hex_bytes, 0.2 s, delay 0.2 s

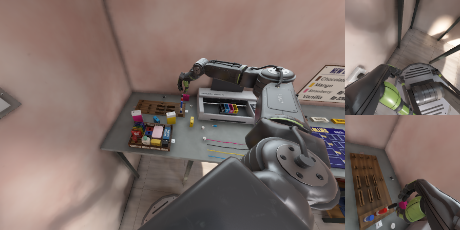R 69 455 631, -1 100 -1, -54 0 84, 21, tips 15 29 124, 24 65 125, 7 65 125, -10 41 66, -21 39 60. L -206 790 -106, 67 74 -4, 53 -52 -67, 96, tips 15 12 123, 21 -106 124, 4 -106 125, -13 -107 122, -28 -104 102. Base. Head -33 48. Camera 1422, 0 74 67, 100 0 0

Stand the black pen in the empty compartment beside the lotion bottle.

7FA8088DC7F97DC801C8C800800800800800800800800800800800800800800800800800800800800800000800800800800800800800800800800800800800800800800800800800800
